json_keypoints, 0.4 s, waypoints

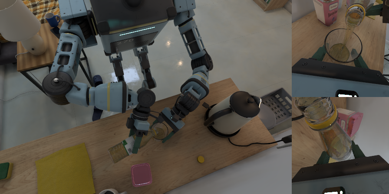R 636 -179 123, 66 -49 -57, 70 11 71, 60. L 609 -48 45, 30 -76 -58, -93 -36 -1, 75. Camera 761 -181 792, -42 17 -89, 34 94 2
{"right": {"points": [556.9, -120.0, 191.1, 608.1, -183.1, 94.1, 663.8, -174.4, 151.0]}, "left": {"points": [573.2, 43.6, 114.2, 564.3, -64.6, 44.3, 653.3, -30.6, 45.4]}}

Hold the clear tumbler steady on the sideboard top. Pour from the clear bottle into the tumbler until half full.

{"right": {"points": [556.3, -118.8, 192.9, 611.2, -182.7, 100.5, 659.9, -174.4, 150.4]}, "left": {"points": [572.9, 43.5, 114.2, 568.9, -62.9, 44.3, 648.6, -32.3, 45.4]}}
